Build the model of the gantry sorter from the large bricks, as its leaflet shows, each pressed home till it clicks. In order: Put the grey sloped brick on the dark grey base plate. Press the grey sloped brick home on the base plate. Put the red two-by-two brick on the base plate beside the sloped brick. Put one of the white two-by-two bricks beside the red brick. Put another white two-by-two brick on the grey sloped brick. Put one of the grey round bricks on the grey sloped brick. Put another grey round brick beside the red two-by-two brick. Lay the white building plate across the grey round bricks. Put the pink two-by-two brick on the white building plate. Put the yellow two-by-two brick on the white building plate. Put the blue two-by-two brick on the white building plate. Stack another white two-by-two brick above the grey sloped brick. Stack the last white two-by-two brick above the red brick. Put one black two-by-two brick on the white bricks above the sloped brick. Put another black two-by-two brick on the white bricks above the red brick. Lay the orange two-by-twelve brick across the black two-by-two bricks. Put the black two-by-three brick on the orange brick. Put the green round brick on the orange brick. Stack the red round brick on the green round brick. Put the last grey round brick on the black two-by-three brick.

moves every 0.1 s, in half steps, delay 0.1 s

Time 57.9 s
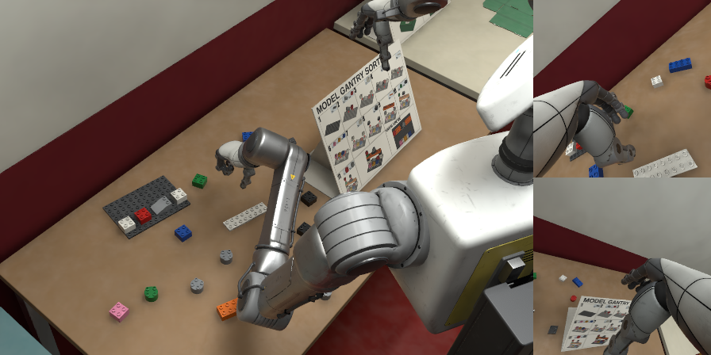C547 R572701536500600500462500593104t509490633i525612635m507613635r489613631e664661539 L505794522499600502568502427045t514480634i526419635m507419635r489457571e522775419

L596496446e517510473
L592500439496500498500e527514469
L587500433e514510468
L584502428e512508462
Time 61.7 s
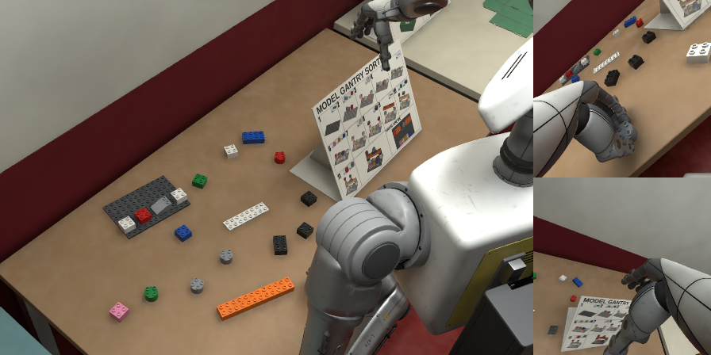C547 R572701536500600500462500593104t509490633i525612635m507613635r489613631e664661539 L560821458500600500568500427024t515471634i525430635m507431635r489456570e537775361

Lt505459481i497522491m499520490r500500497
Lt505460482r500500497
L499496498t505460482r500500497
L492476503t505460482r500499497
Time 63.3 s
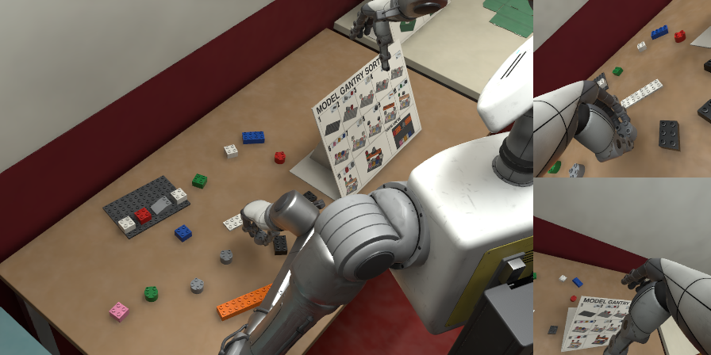C547 R572701536500600500462500593104t509490633i525612635m507613635r489613631e664661539 L515806489500600499567499426023t515469634i526430635m507431635r489453560e509773388

L412494558t504460482
L413496560501502502500t504460482
L413498560t504460482e455474550
L413498560t504460482e456472551
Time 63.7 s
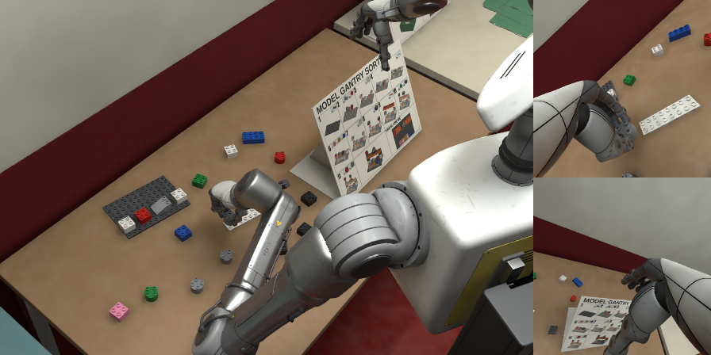C547 R572701536500600500462500593104t509490633i525612635m507613635r489613631e664661539 L495806503500600499566499425023t515469634i526431635m507431635r489453560e499768399

L413498560t504460482e463472551
L413500560503502500500t504460482
L413502557t504460482
L413504557502502503500t504460482
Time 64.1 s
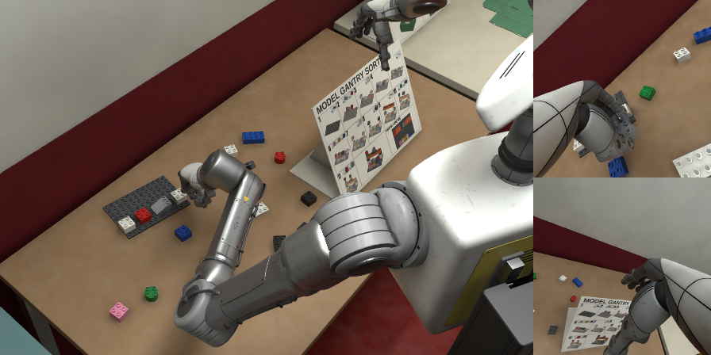C547 R572701536500600500462500593104t509490633i525612635m507613635r489613631e664661538 L478806515500600499565499424023t515469634i526431635m507431635r489453560e493763407

L414506559t504460482
L413510560t504460482
L418514557501502502500t504460482
L431520547t504460482
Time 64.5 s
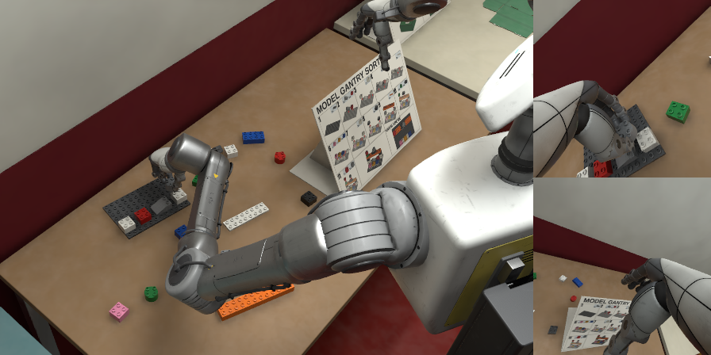C547 R572701536500600500462500593104t509490633i525612635m507613635r489613631e664661538 L456809530500600499564500423023t515469634i526431635m507431635r489453560e488754425

L448526537t503460482
L472526520502500503500t503460482
L489520505t503460482
L499512498t503460482
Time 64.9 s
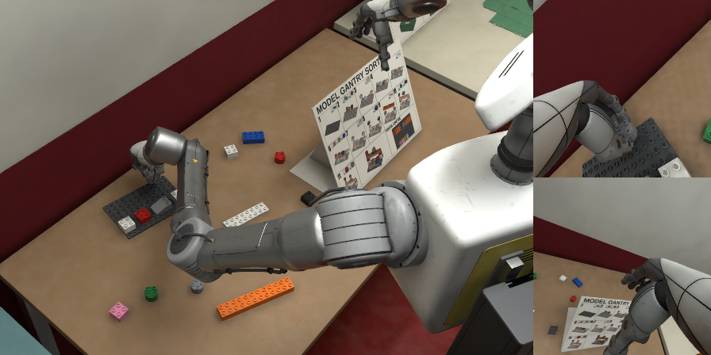C547 R572701536500600500462500593104t509490633i525612635m507613635r489613631e664661538 L446814537500600499564500423023t515469634i526431635m507431635r489453560e489751433

Lt503460482
Lt503460482
Lt503460482m499520491
Lt503460482
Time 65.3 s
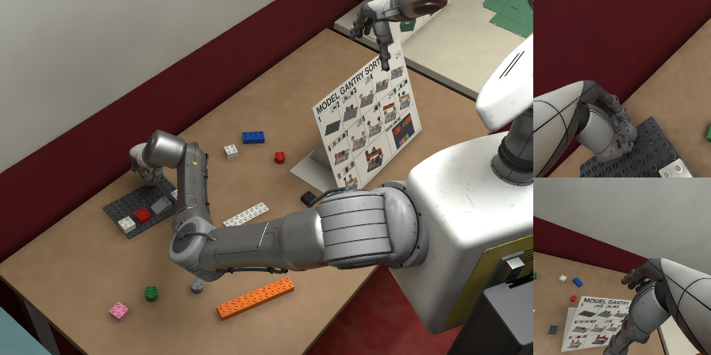C547 R572701536500600500462500593104t509490633i525612635m507613635r489613631e664661538 L445815537499600500564501423023t515469634i526431635m506431635r489453560e489752434

Lt503460482
L504496499t503460482
Lt503460482
Lt503460482
